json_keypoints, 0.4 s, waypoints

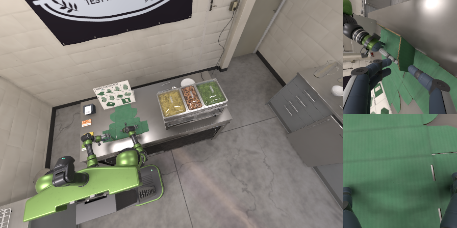R 610 -71 1, 48 -4 -88, -3 -100 3, 126, tips 0 -103 127, 12 102 129, -12 102 128. L 538 142 83, 13 -83 -54, -14 53 -84, 35, tips 0 26 145, 12 -26 147, -12 -26 147. Base. Camera -130 -469 1575, 44 -8 -89, -28 -96 -5
{"right": {"points": [553.2, -66.1, 106.4, 612.2, 2.4, -1.1, 608.4, -143.6, 3.1], "thumb": [0.0, -102.7, 126.9], "index": [11.5, 101.5, 129.1], "middle": [-11.5, 102.5, 128.3]}, "left": {"points": [521.6, 241.7, 148.4, 533.7, 156.5, 60.4, 541.4, 127.7, 106.3], "thumb": [0.0, 26.2, 145.1], "index": [11.5, -25.6, 146.8], "middle": [-11.5, -25.6, 146.8]}, "base": [0.0, 0.0, 0.000]}

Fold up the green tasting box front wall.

{"right": {"points": [549.3, -66.2, 86.3, 606.6, -0.4, -23.8, 603.9, -146.2, -15.4], "thumb": [0.0, -92.6, 135.0], "index": [11.5, 102.4, 128.3], "middle": [-11.5, 89.0, 138.0]}, "left": {"points": [631.9, 268.3, 131.3, 650.7, 189.9, 38.1, 660.8, 158.7, 83.2], "thumb": [0.0, 27.3, 146.1], "index": [11.5, -25.8, 146.8], "middle": [-11.5, -25.8, 146.8]}, "base": [-0.1, 0.0, 0.000]}
